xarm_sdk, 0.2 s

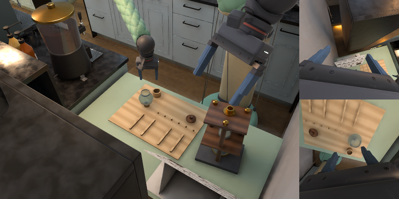R 736 -230 255, 0 0 -100, 52 -86 0, 72. L 1131 295 773, 56 -19 -81, -40 -91 -6, 110. Camera 1534 449 1164, -53 -46 -72, -60 80 -7
right.set_servo_cartesian([735.9, -230.1, 254.6, -179.9, 0.1, 31.1])
right.set_gripper_position(558)
left.set_servo_cartesian([1130.9, 294.9, 773.3, -176.0, -36.0, -26.2])
left.set_gripper_position(850)

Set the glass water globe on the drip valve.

right.set_servo_cartesian([734.4, -255.8, 218.6, -179.8, 0.0, 30.6])
left.set_servo_cartesian([1131.0, 295.0, 773.3, -176.0, -36.0, -26.1])
